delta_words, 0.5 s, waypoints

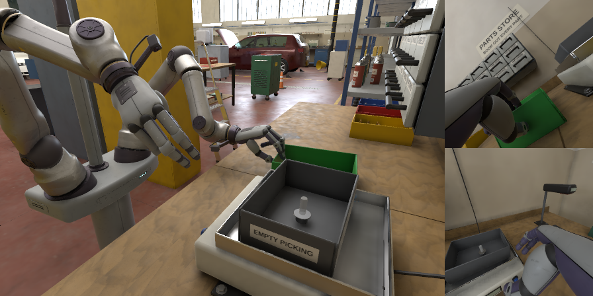R -69 172 421, 56 82 13, 23 0 -97, 70, tips 16 8 136, 26 94 138, 5 95 138, -11 31 88. L 170 337 724, 70 64 -31, -59 76 26, 14, tips 16 -31 137, 23 -63 139, 6 -59 137, -11 -28 72. Camera 391, -1 39 92, 100 2 0

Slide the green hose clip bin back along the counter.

R right 0 close 1t500500500i500500500m500500500r500500500 L right 86 down 1 near 11 cw 4 close 14t501488497i499509497m500503499r500500500
